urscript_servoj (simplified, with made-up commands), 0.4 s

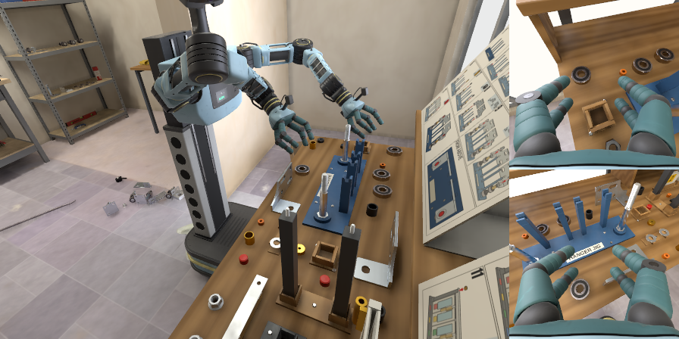R joints 121 25 -122 132 -122 93 43, 458 -141 140, 72 -35 -60, -43 -90 1, 51, tips 19 -34 131, 19 33 132, -19 33 132, -19 -33 131. L joints 91 45 -105 100 -140 39 -26, 640 124 91, 75 -27 -60, -35 -94 0, 65, tips 19 41 131, 19 -41 131, -19 -40 131, -19 40 131. Torso joints 618. Base. Camera 695 -853 543, -42 72 -55, 89 44 -10
right: servoj([2.1151, 0.4279, -2.1367, 2.3121, -2.1245, 1.6248, 0.7585])
right: rq_move(138)
right: set_thumb([0.019, -0.034, 0.131])
right: set_index([0.019, 0.033, 0.132])
right: set_middle([-0.019, 0.033, 0.132])
right: set_ring([-0.019, -0.033, 0.131])
left: servoj([1.5855, 0.7850, -1.8379, 1.7499, -2.4442, 0.6732, -0.4564])
left: rq_move(106)
left: set_thumb([0.019, 0.041, 0.131])
left: set_index([0.019, -0.041, 0.131])
left: set_middle([-0.019, -0.040, 0.131])
left: set_ring([-0.019, 0.040, 0.131])
set_torso([0.618])
set_base([0.000, 0.000, 0.0000])

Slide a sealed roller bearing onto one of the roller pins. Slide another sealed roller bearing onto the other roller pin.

right: servoj([1.9350, 0.2255, -2.1774, 2.1701, -2.2077, 1.6344, 0.8936])
right: rq_move(103)
right: set_thumb([0.019, -0.041, 0.131])
right: set_index([0.019, 0.041, 0.131])
right: set_middle([-0.019, 0.041, 0.131])
right: set_ring([-0.019, -0.041, 0.131])
left: servoj([1.5648, 0.5241, -1.8822, 1.2393, -2.1380, 0.4624, -0.7446])
left: set_index([0.019, -0.042, 0.131])
left: set_middle([-0.019, -0.041, 0.130])
set_torso([0.616])
set_base([0.000, 0.000, 0.0001])
